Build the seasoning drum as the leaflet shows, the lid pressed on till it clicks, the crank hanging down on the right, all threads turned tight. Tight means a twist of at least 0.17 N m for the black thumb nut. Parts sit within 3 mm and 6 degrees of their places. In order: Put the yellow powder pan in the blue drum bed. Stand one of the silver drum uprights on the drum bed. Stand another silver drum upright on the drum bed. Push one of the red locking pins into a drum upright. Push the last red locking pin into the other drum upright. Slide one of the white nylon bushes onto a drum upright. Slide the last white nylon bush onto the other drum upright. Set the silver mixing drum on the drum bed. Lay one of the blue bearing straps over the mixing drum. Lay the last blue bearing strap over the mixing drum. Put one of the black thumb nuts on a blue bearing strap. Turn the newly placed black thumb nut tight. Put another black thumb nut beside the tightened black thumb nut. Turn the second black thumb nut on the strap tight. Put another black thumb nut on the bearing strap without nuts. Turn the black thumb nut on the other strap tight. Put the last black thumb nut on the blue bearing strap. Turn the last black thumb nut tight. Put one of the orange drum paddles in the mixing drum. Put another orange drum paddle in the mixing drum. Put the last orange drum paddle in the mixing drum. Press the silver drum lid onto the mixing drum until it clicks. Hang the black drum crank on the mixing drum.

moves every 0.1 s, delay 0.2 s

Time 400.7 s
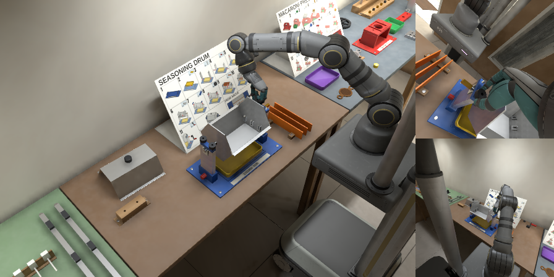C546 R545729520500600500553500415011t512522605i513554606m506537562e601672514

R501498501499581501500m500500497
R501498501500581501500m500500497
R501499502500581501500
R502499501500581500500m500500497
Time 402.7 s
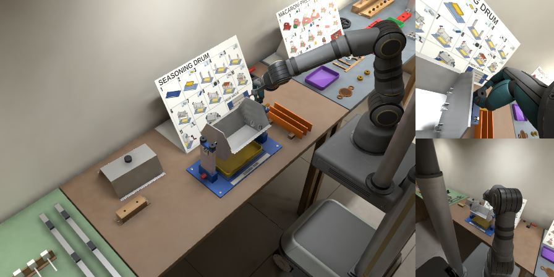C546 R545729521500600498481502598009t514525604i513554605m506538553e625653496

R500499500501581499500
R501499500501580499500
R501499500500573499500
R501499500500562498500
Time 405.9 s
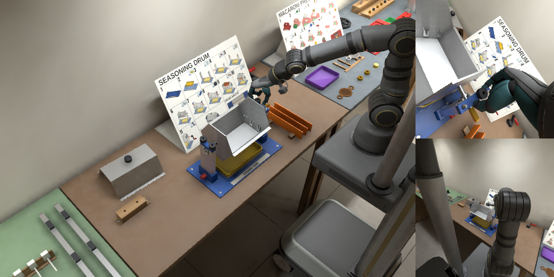C546 R545729520502600499408502538017t512519604i513561605m505537562e639650495

R499499501500447501500
R498498501500437502500
R498498501499427502500
R498498501499422502500
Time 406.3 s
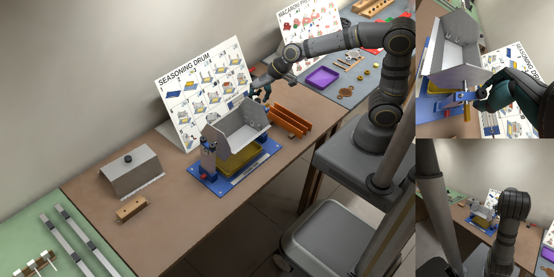C546 R545729521502600500400502492017t512519604i513561605m505537562e637651498

R499499501498419501500
R500500500499419501500
R501500501499419500500
R501500501499419500500
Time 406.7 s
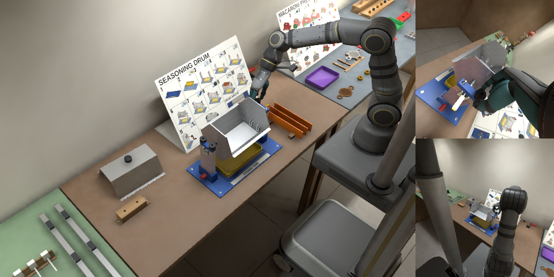C546 R545728521500600501435501424017t512519604i513560605m505537562e623655505

R502500502499419499500
R501501501500420499500
R501500501500428499500
R501500501500440499500
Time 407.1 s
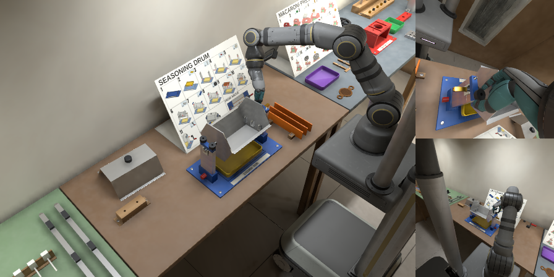C546 R544728521499600500515500401017t512519604i513561605m505537562e607666513

R501499501500458499500
hold
hold
hold
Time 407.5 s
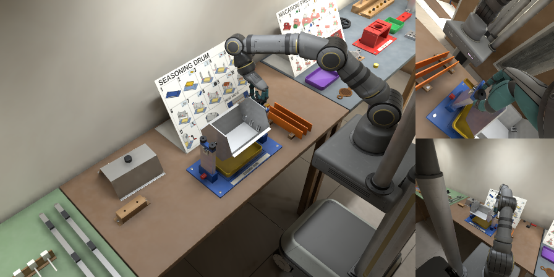C546 R545728521500600499575500433017t512519604i513561605m505537562e598676513

hold
hold
hold
R500500500501502500500t500504500i500495500
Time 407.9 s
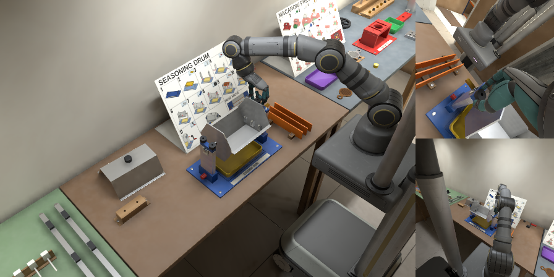C546 R545728521500600499580500440017t512519604i513561605m505537562e597677512

R500501500501506500500
R500501500501514500500t500504500i500495500
R500500501500525500500t500503500i500495500
R501500501500542501500t500499500i500495500e517482504
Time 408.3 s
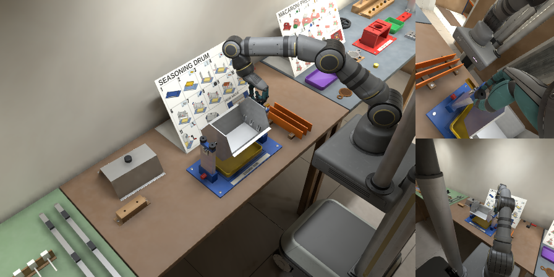C546 R545728521500600500579500439013t512521604i513557605m505537562e597677512

R501500501500559501500t501502500i501497499
R501499501500571501500t501507498i501492497m500500499
R500499501499578500500t502514497i502488496m500500497
R500499501499581500500t502514496
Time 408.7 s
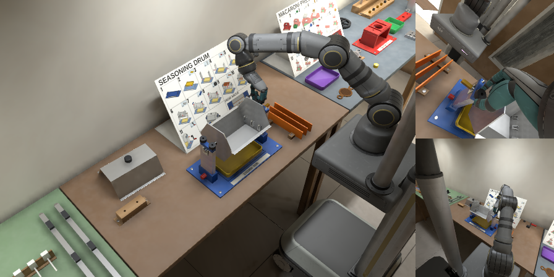C546 R545729520500600501553501415012t512521604i513555606m505537562e601672513

R501499501499581501500i502488496m500500497
R501499501500581501500m500500497
R502499501500581501500
R502499501500581501500t503513496m500500497
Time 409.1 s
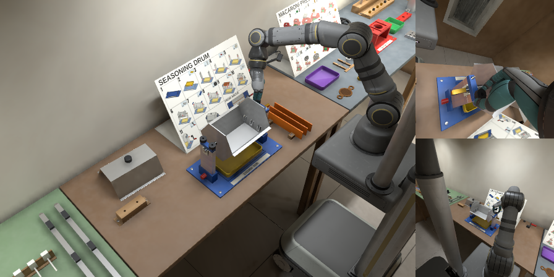C546 R544729520500600501474501404010t512523604i513553605m505537559e614661511

R502499501499580501500
R502499501500570501500
R501499501500559502500m500500498
R501499501501550502500
